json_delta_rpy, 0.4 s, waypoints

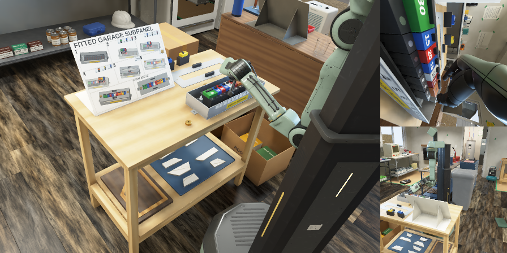R 504 163 96, 49 -64 -59, 80 60 1, 27, tips 14 25 148, 19 89 150, 8 54 76, -13 52 68. Base. Camera -681 572 797, 75 -14 -64, -9 -99 10

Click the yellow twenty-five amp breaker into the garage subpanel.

{"arm": {"position": {"x": 54.4, "y": 46.5, "z": 47.5}, "rotation": {"roll": -0.5, "pitch": -0.4, "yaw": 19.1}, "grip": 0.45, "thumb": {"thumb_x": 4.7, "thumb_y": -18.4, "thumb_z": 0.7}, "index": {"index_x": 0.0, "index_y": 17.2, "index_z": 0.0}, "middle": {"middle_x": -0.5, "middle_y": -1.3, "middle_z": 11.8}, "ring": {"ring_x": 0.1, "ring_y": -3.1, "ring_z": 10.9}}}
